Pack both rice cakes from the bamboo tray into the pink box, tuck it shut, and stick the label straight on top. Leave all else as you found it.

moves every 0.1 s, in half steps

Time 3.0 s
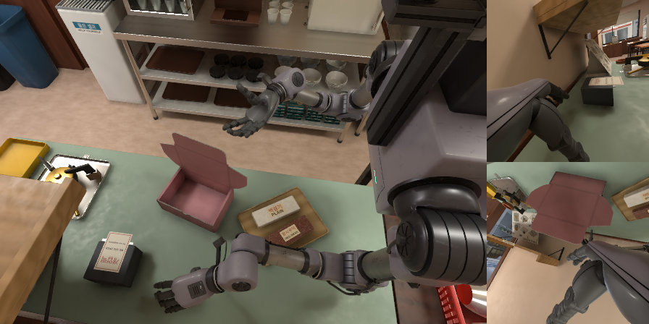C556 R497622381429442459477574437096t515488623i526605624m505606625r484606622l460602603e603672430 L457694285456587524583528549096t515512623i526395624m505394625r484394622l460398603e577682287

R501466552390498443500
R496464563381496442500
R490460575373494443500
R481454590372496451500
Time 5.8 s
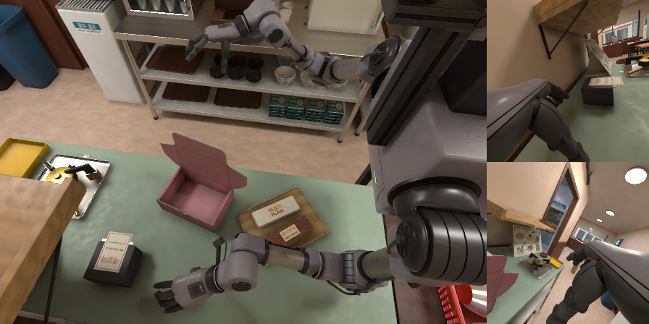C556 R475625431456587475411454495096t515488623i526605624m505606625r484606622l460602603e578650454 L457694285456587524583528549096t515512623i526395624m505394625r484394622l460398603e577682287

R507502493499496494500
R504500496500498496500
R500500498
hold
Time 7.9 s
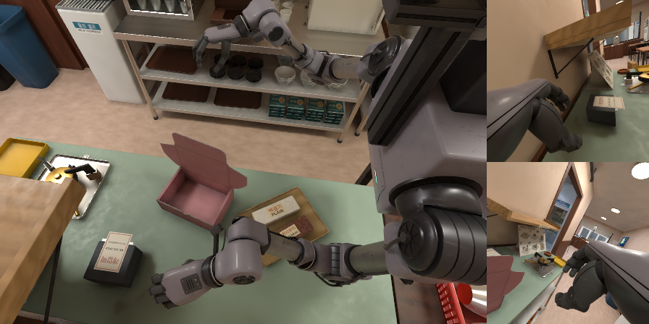C556 R475626429460588473410456492038t515520624i523572625m505572625r487573622l466574609e577649455 L459669284456587523582528550055t515488624i524418626m505417625r486417622l464417609e567681292

Rt500504500i500498500m500499500 B488485529
Rt500499500i500502500m500501500 B485481537
B482477544
B479473552
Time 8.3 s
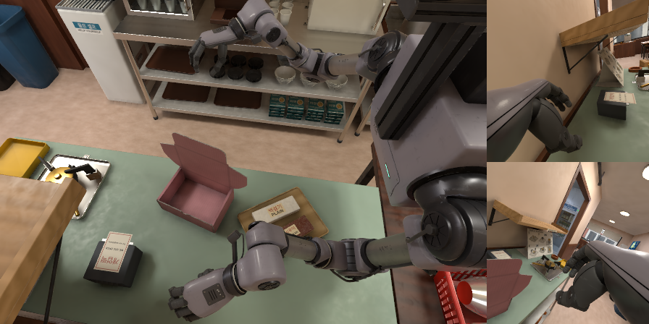C556 R473626424462588470411456485035t515522624i523571625m505572625r487573622l466574609e571649459 L469669278454587519577528556055t515488624i524418626m505417625r486417622l464417609e579681296

B476469559
B474466565
B472462570
B471460574
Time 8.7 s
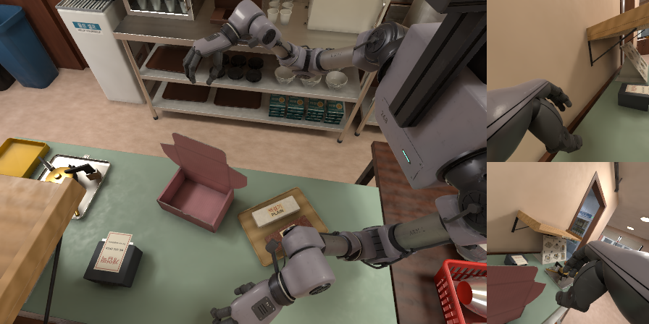C556 R471626411469588463416457467036t515521624i523572625m505572625r487573622l466574609e561649465 L497669267451587510565528571055t515488624i524418626m505417625r486417622l464417609e598681306

L498500502 B469458578
B468456582
B468455584
B467454586
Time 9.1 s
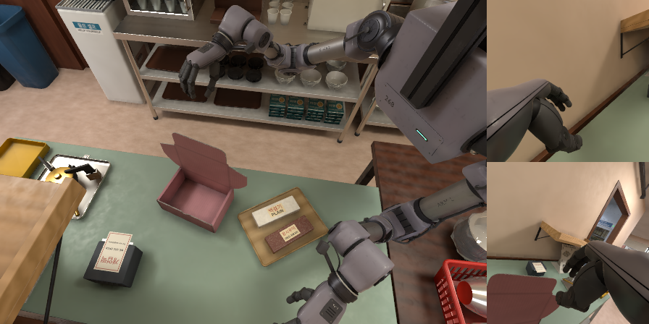C556 R472626396479588457426457448036t515521624i523572625m505572625r487573622l466574609e546649469 L531669262450587498546528584055t515488624i524418626m505417625r486417622l464417609e620681324

B467455585
B466454587
B468455583
B469456581
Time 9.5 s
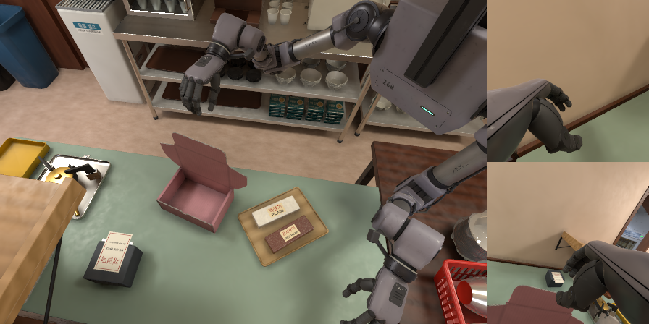C556 R476626381490588453441457431036t515521624i523572625m505572625r487573622l466574609e530649470 L566670266452587486524528593055t515488624i524418626m505417625r486417622l464417609e638681347

B469457580
B470460575
B472463570
B474466565
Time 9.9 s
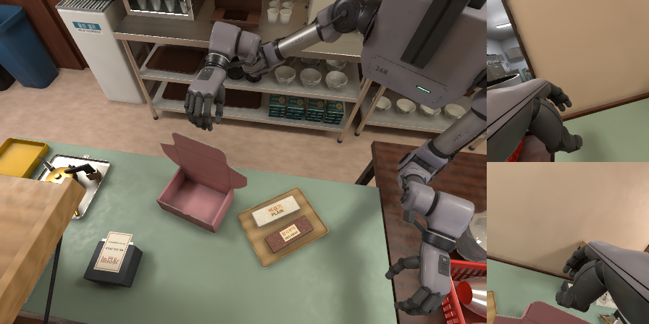C556 R483626368501588452458457420036t515521624i523572625m505572625r487573622l466574609e516649467 L597669276456587476502528596055t515488624i524418626m505417625r486417622l464417609e648681371

B477469559
B479472554
B481476546
B484480539
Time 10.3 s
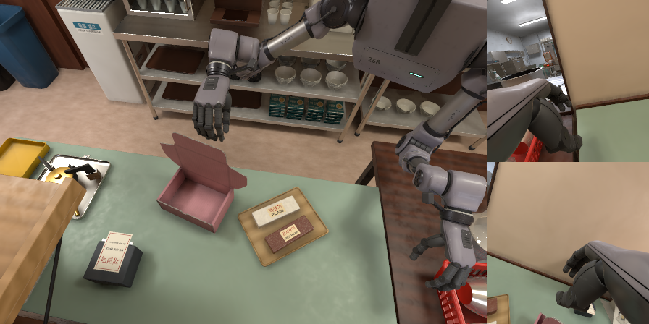C556 R490626360508588453471457415036t515521624i523572625m505572625r487573622l466574609e507649463 L616669287461587469487528595055t515488624i524418626m505417625r486417622l464417609e652681390

B487484531
B491489522
B494493514
hold
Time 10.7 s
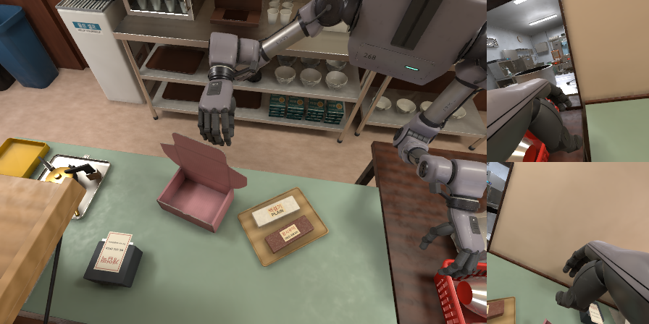C556 R493626357512588453477457413036t515521624i523572625m505572625r487573622l466574609e503649461 L625669293463587466480528594055t515488624i524418626m505417625r486417622l464417609e653681398

hold
hold
hold
hold
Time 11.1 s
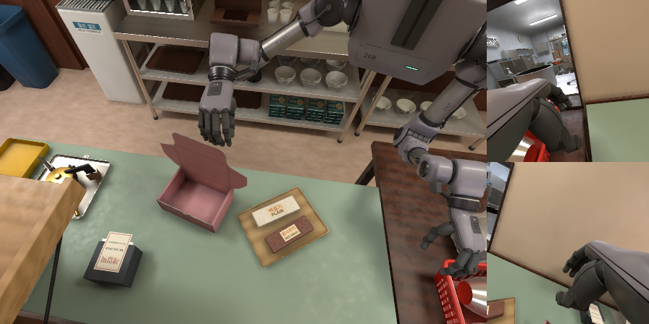C556 R493626357512588453478456413036t515521624i523572625m505572625r487573622l466574609e503649461 L625669293463587466480528594055t515488624i524418626m505417625r486417622l464417609e653681398

R489502493500508496500
R478504482501520492500
R462508468502534484500
R453514459506548477500
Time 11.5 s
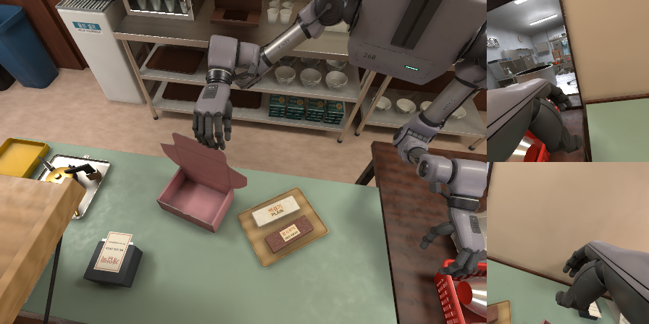C556 R489627354511587452463459417036t515521624i523572625m505572625r487573622l466574609e507654452 L625669293464587466480528594055t515488624i524418626m505417625r486417622l464417609e653681398

R453524455509554471500
R459532454511556467500
R465540457514558464500
R474546462518558464500
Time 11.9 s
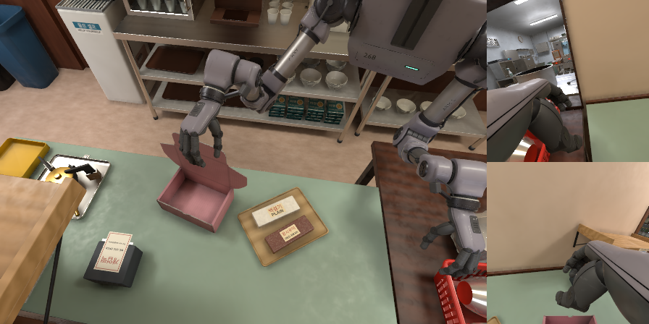C556 R480633345514588454426478436036t515521624i523572625m505572625r487573622l466574609e520659427 L625669293464587466480529594055t515488624i524418626m505417625r486417622l464417609e653681398

R484554465521556466500
R489562469523556467500
R493572475525558469500
R496578480527558473500
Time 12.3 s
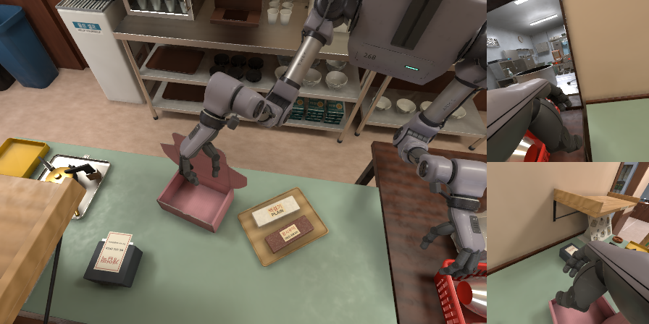C556 R477646338519590461405507470036t515521624i523572625m505572625r487573622l466574609e532656410 L625669293464587466480529594055t515488624i524418626m505417625r486417622l464417609e653681398

R501586486530556479500
R509594491534556482500
R522606498539556488500
R533606505540552494500
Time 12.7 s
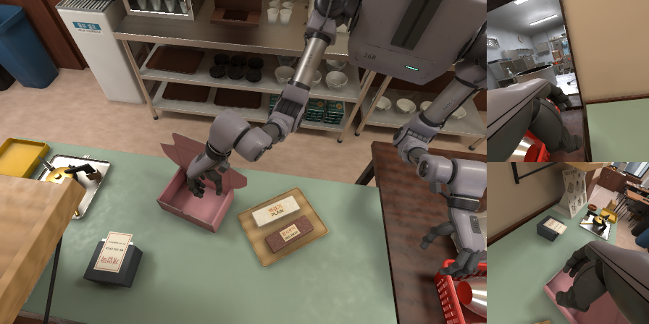C556 R479665337519595475404523513036t515521624i523572625m505572625r487572622l466574609e540653401 L625669293464587466480529594055t515488624i524418626m505417625r486417622l464417609e653681398

R541602508538544498500
R541582508532534501500
R529550505520520502500
R510518501
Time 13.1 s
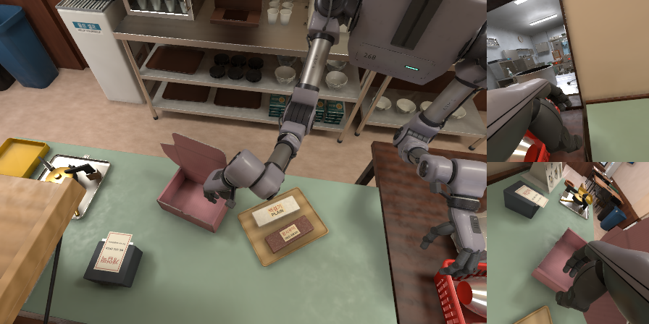C556 R487682339516599492411517541036t515521624i523572625m505572625r487572622l466574609e548652396 L625669293464587466480528594055t515488624i524418626m505417625r486417622l464417609e653681398

hold
hold
hold
hold
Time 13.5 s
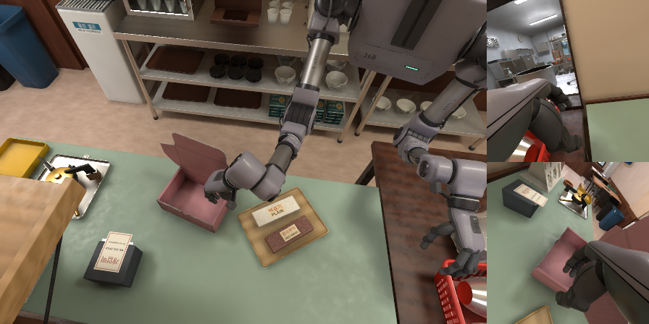C556 R487683339515599493411517542036t515521624i523572625m505572625r487572622l466574609e548652396 L625669293463587466480528594055t515488624i524418626m505417625r486417622l464417609e653681398

R496510500
R492524503
R486544505
R484556506
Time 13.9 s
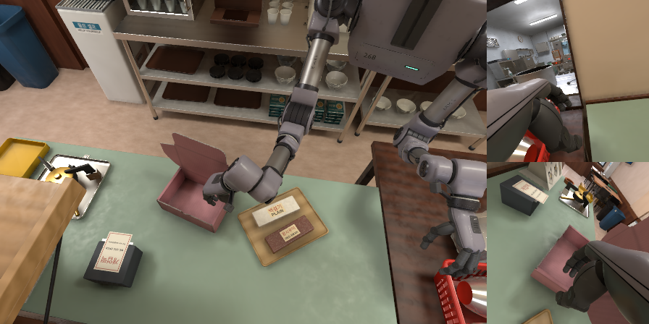C556 R484689340515599493411517542036t515521624i523572625m505572625r487572622l466574609e547653398 L625669293463587466480528594055t515488624i524418626m505417625r486417622l464417609e653681398

R488564503
R492560503
R496550500
R498542500
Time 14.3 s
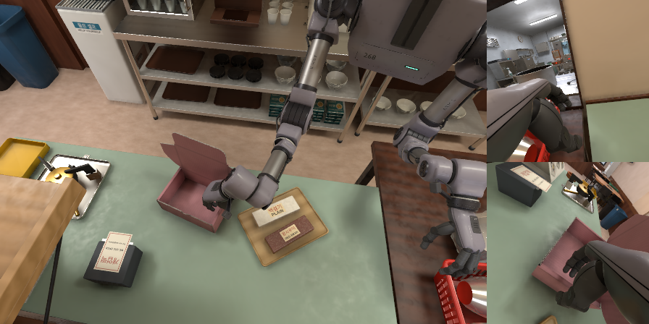C556 R483700340515599493411517542036t515521624i523572625m505572625r487572622l466574609e546654399 L625669293463587466480528594055t515488624i524418626m505417625r486417622l464417609e653681398

R500528500
R500516500t500501500i500499500m500498500r500498500l500498500
Rt500505500i500496500m500495500r500495500l501495500
Rm500495500r500495500l501495500
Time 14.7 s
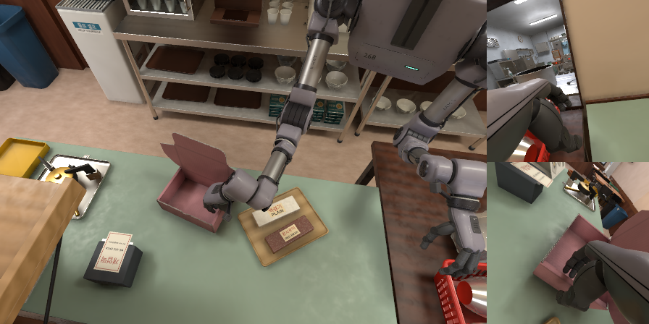C556 R483704340515599493411517542031t515524624i523570625m505569625r487569622l467570609e546655400 L625669293463587466480528594055t515488624i524418626m505417625r486417622l464417609e653681398

Rt500504500i500496500m500495500r500495500l501495500
Rt500504500i500496500m500495500r500495500l501495500
Ri500496500m500495500r500495500l501496500
Rt500504500i500496500m500495500r500495500l501496500
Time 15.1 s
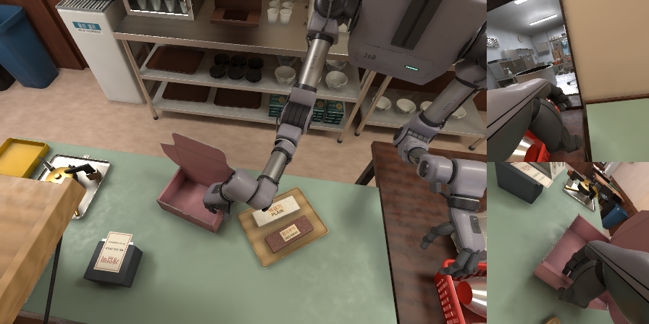C556 R483703340515599493411517542021t515528624i522565625m505563625r488563622l468565609e546655400 L625669293463587466480528594055t515488624i524418626m505417625r486417622l464417609e653681398

Rt500504500i500496500m500495500r500495500l501496500
Rt500504500i500496500m500495500r500495500l501496500
Rt500504500i500496500m500495500r500495500l501496500
Rt500504500i500495500m500495500r500495500l501496500
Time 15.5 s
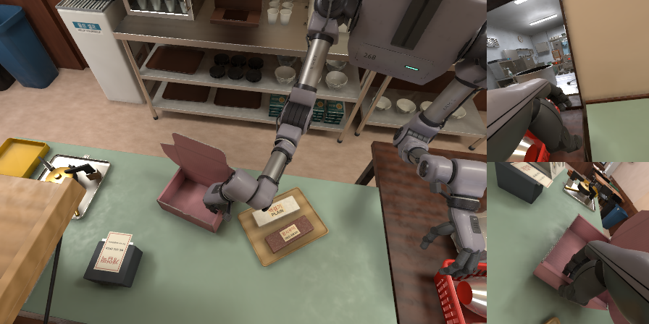C556 R483703340515599493411517542011t515533624i522560625m505557626r488557622l469560609e546655400 L625669293463587466480528594055t515488624i524418626m505417625r486417622l464417609e653681398

Rt500504500i500495500m500494500r500494500l501496500
Rt499500500i500495500m500500499r500494500l501496500
Ri500495500r500499499l501496500
Ri500495500m500501499r500501499l501496500
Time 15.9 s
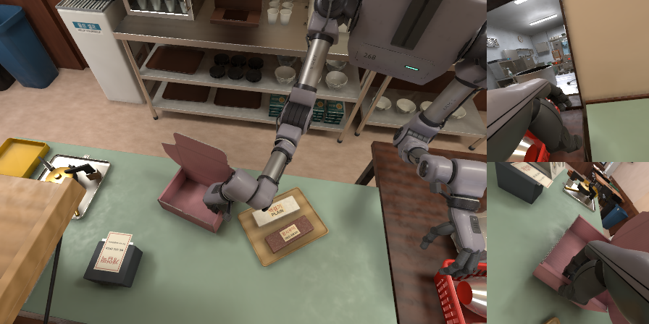C556 R483703340515599493411517541009t515532625i521555626m505556625r489554622l470555609e546655400 L625669293463587466480528594055t515488624i524418626m505417625r486417622l464417609e653681398

Rt501507498i500498499m500498500r500498499l501496500
Rt502518495i500494497m500495499r500498499
Rt503526490i499489494m500493497r500497499
R500500502t503527490i499487495m500493497r500496498
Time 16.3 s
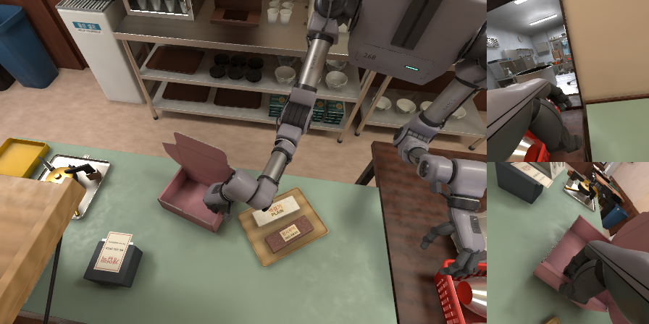C556 R483703340515599493411517541005t515535624i521555625m505555625r489554622l471552609e546655400 L625669293463587466480528594055t515488624i524418626m505417625r486417622l464417609e653681398

R503500506500494500500i499486495l500499500
R505498514500486500500i499486494m500493497
R508498523500474498500
R512498535500462498500r500497499
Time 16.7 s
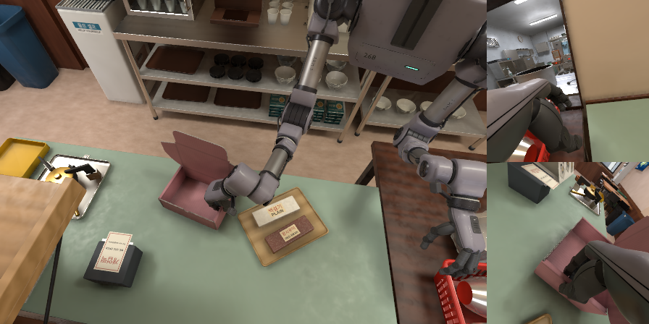C556 R484703344517598495406517529005t515535624i521555625m505554625r489553621l471551609e548659404 L625669293463587466480528594055t515488624i524418626m505417625r486417622l464417609e653681398

R511500545500452500500
R510500553500444500500
R506500558500440500500
R502500558500438500500
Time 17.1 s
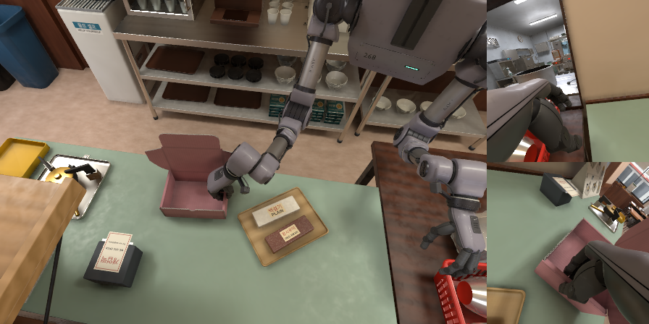C556 R486703355517599502402517489004t516535624i521555625m505554625r489552621l471551609e551670417 L625669293463587466480528594055t515488624i524418626m505417625r486417622l464417609e653681398

R496500559500436498500
R490500559502436498500
R482498558502436500500
R478500557500438500500
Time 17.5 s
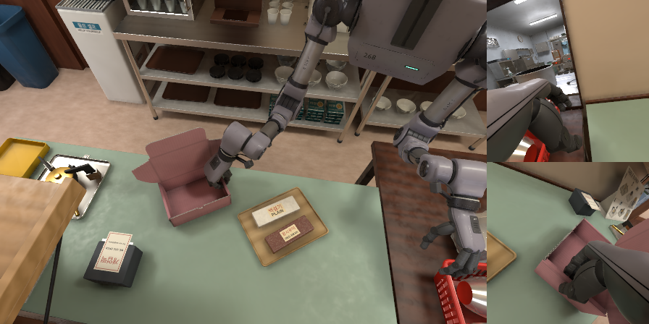C556 R484703368514599510417517446004t516535624i521555625m505554625r489552621l471551609e546675435 L625669293463587466480528594055t515488624i524418626m505417625r486417622l464417609e653681398

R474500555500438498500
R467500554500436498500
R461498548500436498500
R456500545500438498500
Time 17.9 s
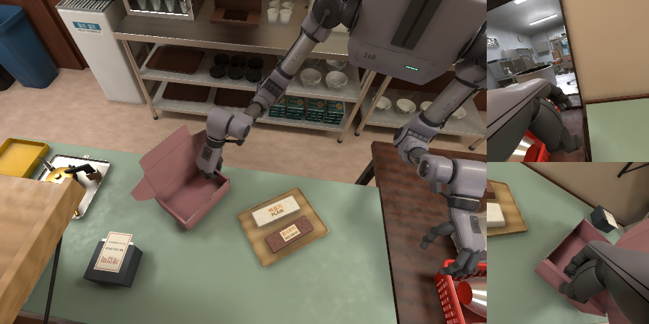C556 R477703379508598515450517415004t516535624i521555625m505554625r489552621l471551609e532673454 L625669293463587466480528594055t515488624i524418626m505417625r486417622l464417609e653681398

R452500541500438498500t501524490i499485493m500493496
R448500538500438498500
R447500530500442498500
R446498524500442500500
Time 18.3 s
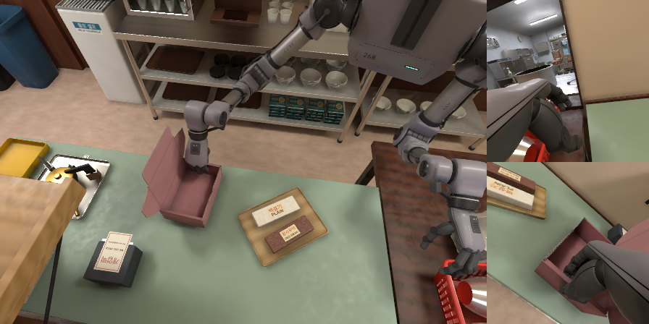C556 R466703386501598518491518402004t515535624i521555625m505554624r489552621l471551609e517663463 L625669293463587466480528594055t515488624i524418626m505417625r486417622l464417609e653681398

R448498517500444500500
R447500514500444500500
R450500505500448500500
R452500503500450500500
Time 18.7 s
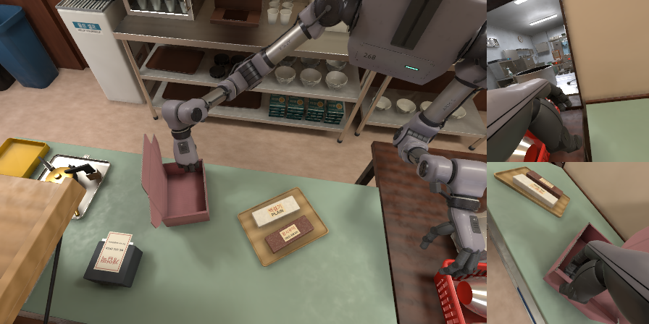C556 R455703388495598516530517406004t514535624i521555625m505554624r489552621l471551609e509656457 L625669293464587466480528594055t515488624i524418626m505417625r486417622l464417609e653681398

R460498498500456500500
R468498497500462500500
R476500497502470502500
R484500498502480502500t502519493i499489496m500496498
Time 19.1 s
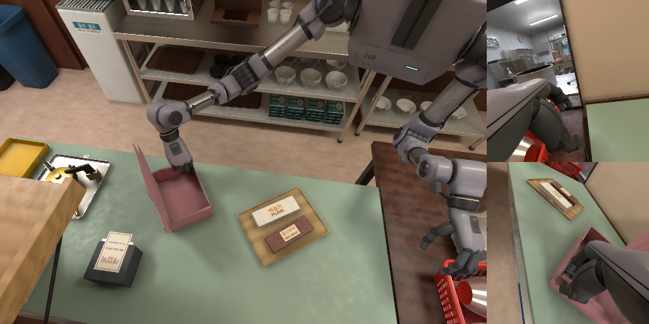C556 R449703388491599514551517416004t514535624i521555625m505554624r489552621l471551609e505650444 L625669293464587466480528594055t515488624i524418626m505417625r486417622l464417609e653681398

R492500499t501507498i500496499m500498499r500499500
R498500500500496500500t500499500i500501500m500501500r500501500
Rl500501500
Ri500501500m500501500r500502500l500502500
Rt500500499i500501500m500501500r500502500
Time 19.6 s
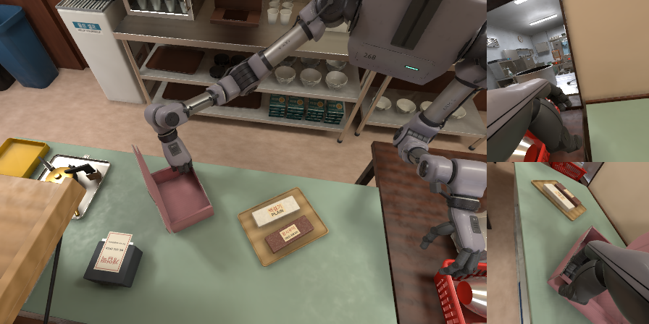C556 R448703387491599514555517418008t515532625i521556625m505555624r489553621l471551609e504648441 L625669293463587466480528594055t515488624i524418626m505417625r486417622l464417609e653681398

Rt500498500i500503500m500503500r500503500l499504500
Rt500494499i501508499m500507500r499509500l498507500
Rt500492500i501511500m500511501r499512500l498511500
Rt500491500i501512500m500513501r499509500l497514500
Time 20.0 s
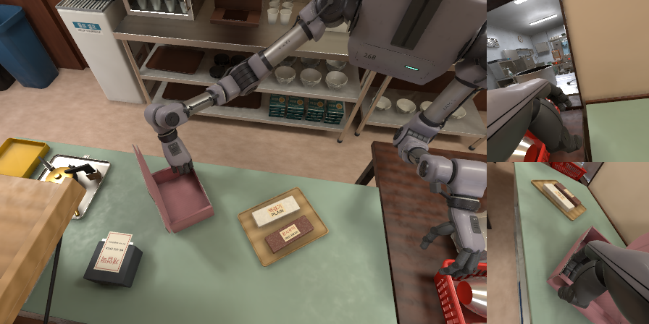C556 R448703387490599514555517418020t514528624i522564625m505562625r488562621l469559609e504648441 L625669293463587466480528594055t515488624i524418626m505417625r486417622l464417609e653681398

Rm500510500r499511501
Rm500506500l498509500
Ri500502500
Rr500502500
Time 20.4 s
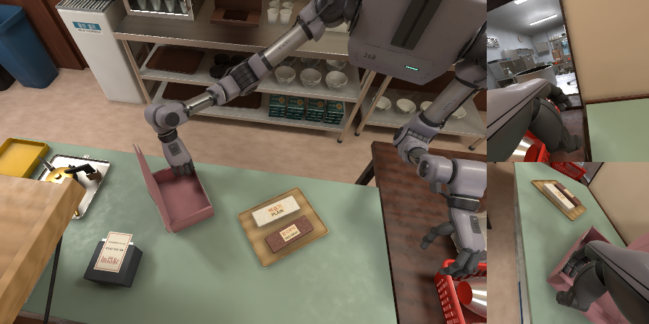C556 R448703387490599514555517418035t514522624i523572625m505572625r487572622l467572609e504648441 L625669293463587466480528594055t515488624i524418626m505417625r486417622l464417609e653681398

hold
Rt501500500l500501500
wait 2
R500496500
R500482500
R500464500t500498500i500502500m500502500r500502500l500502500
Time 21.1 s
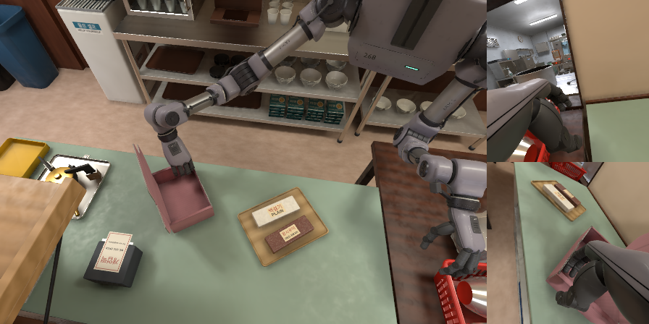C556 R448701387490599514555517418036t515521624i523572625m505572625r487573622l466573609e504648441 L625669293463587466480528594055t515488624i524418626m505417625r486417622l464417609e653681398

R496442504500504500500t500494500i501505500m500506500r500505500l499505500
R497428508500506500500t500491500i501509500m500509500r499508500l498507500
R510428501502508498500t500489500i501510500m500510500r499510500l498509500
R531442489502508496500t500489500i501511500m500511500r499511500l498511500
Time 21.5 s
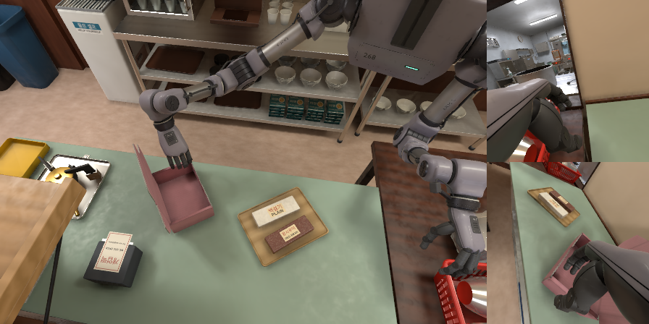C556 R448688388491598515552518416053t515513624i524581625m505581625r486581622l465581609e501646446 L625669293463587466480528594055t515488624i524418626m505417625r486417622l464417609e653681398

R563470463501506494500t500489500i501510500m500510500r499511500l498510499
R589494445499502492500m500507500
R608510435499502490500
R618514432499502490500
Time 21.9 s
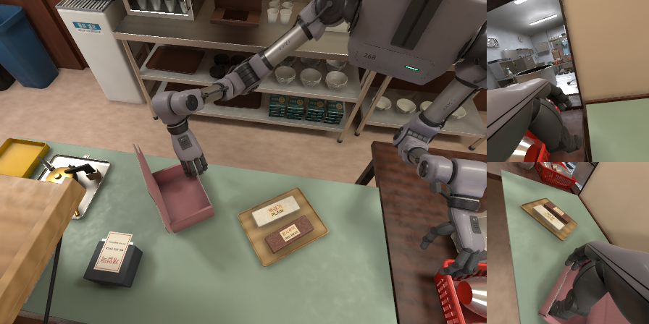C556 R465685378496599515550515415073t515502624i524590625m505591625r485591622l463590609e507653445 L625669293464587466480528594055t515488624i524418626m505417625r486417622l464417609e653681398

R620516431499502490500
R620516431499502488500
R616514432497504486500
R616514434496506484500
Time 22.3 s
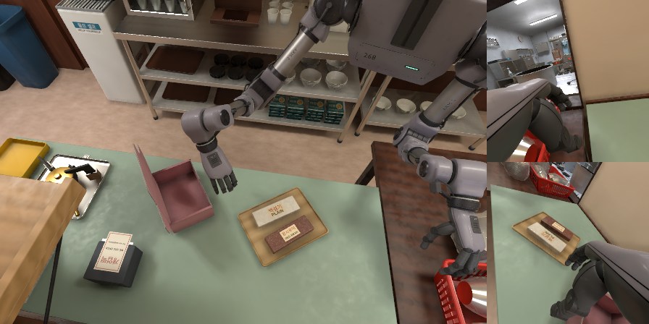C556 R490688364504599514549510414074t515502624i524591625m505591625r485592622l463590609e521663436 L625669293464587466480528594055t515488624i524418626m505417625r486417622l464417609e653681398

R616514434498506484500
R614512434496506482500
R612510434496508478500
R606508441496510476500
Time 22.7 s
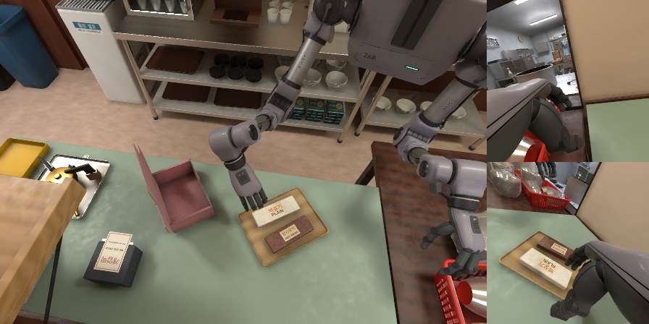C556 R515690350518598511546502411074t515502624i524591625m505591625r485592622l463590609e538669426 L625669293464587466480528594055t515488624i524418626m505417625r486417622l464417609e653681398

R582506455496512478500
R561504470494510483500
R529502487497506490500
hold
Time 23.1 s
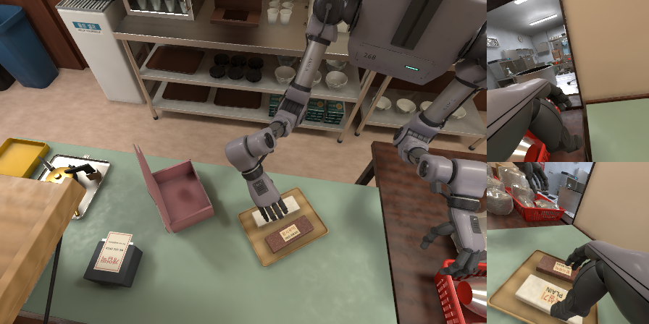C556 R529691343530595507539494408074t515502624i525591625m505591625r485592622l463590609e547671423 L625669293464587466480528594055t515488624i524418626m505417625r486417622l464417609e653681398

hold
hold
R502514502
R504530502
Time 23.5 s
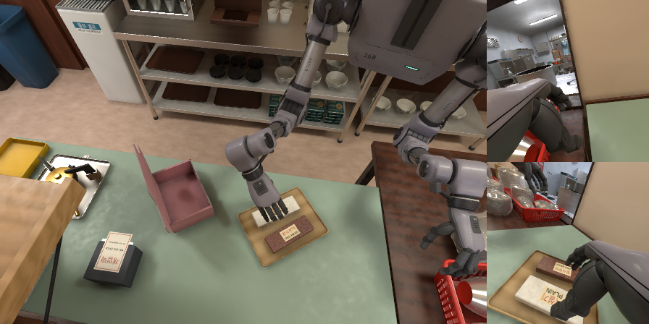C556 R529692343530595507539494408074t515502624i525591625m505591625r485592622l463590609e547671423 L625669293463587466480528594055t515488624i524418626m505417625r486417622l464417609e653681398

R511550505
R513564505500502500500
R511570505
R506562503
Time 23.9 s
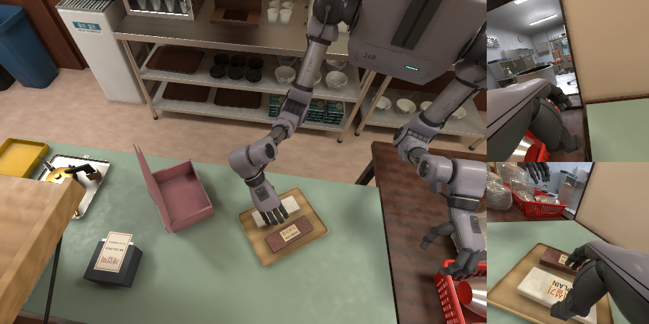C556 R531704343531595507538494408074t515502624i525591625m505591625r485592622l463590609e551673426 L625669293464587466480528594055t515488624i524418626m505417625r486417622l464417609e653681398

R502550502
R500534500
R500522500
R500510500t500502500i500497500m500498500r500499500l500499500
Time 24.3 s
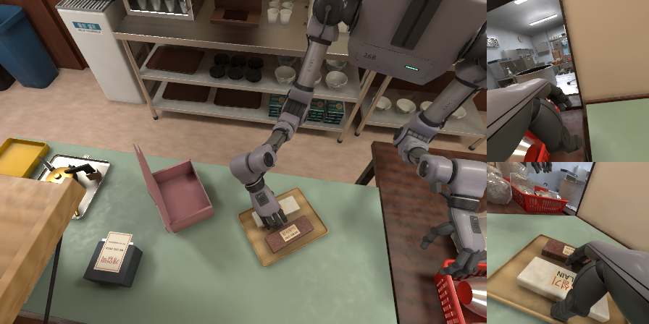C556 R532712344531595507538494408074t515502624i525591625m505591625r485592622l463590609e552674427 L625669293463587466480528594055t515488624i524418626m505417625r486417622l464417609e653681398

R500504500t500505500i499494500m500495500r500496500l501496501
Rt500505500i499494500m500495500l501496500
Rt500505500i499494500m500495500r500496500l500498499
Rt500505500i499494500m500495500r500496500l499505499
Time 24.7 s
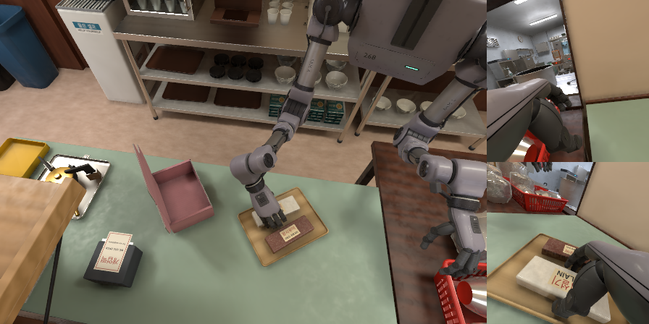C556 R532713344531595507538494408063t515507624i524584625m505586625r486588622l464583611e552674427 L625669293463587466480528594055t515488624i524418626m505417625r486417622l464417609e653681398

Rt500505500i499495500m500495500r500495500
Rt499500500i500495500m500495500r500495500
Rt500499500i500499500m500495500r500495500
Rm500495500r500495500
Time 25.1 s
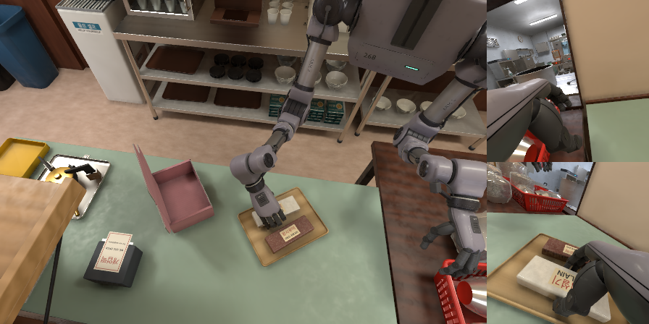C556 R532713344531595507538494408057t515508624i523580625m505580625r486582622l463587610e552674427 L625669293463587466480528594055t515488624i524418626m505417625r486417622l464417609e653681398

Ri500501500m500498500r500495500
Rt500511500i500495500r501494500l500501500
Rt501521498i499490499m500497499
R500498500t502529496i499487498m500494498r500496499l500499500
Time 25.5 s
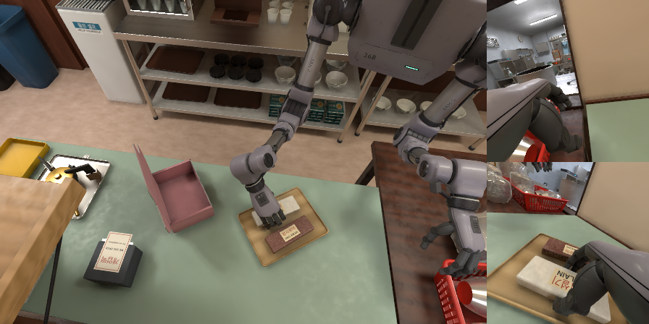C556 R532713344531595507538494408054t515510624i523578625m505579625r486578622l463588609e552674427 L625669293463587466480528594055t515488624i524418626m505417625r486417622l464417609e653681398

R500490500l500499500
R500478500t501528495i499486497m500491498
R496456498500502500500l500499500
R488438497502506500500i499486498
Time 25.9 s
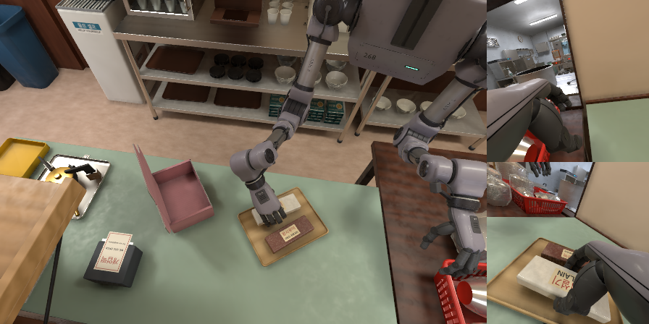C556 R531706344531595506537494407053t514511624i523578625m505578625r486578622l464586610e551674427 L625669293463587466480528594055t515488624i524418626m505417625r486417622l464417609e653681398

R461430492506518499500
R434432487512530501500
R402438482516546502500
R382448482516556502500
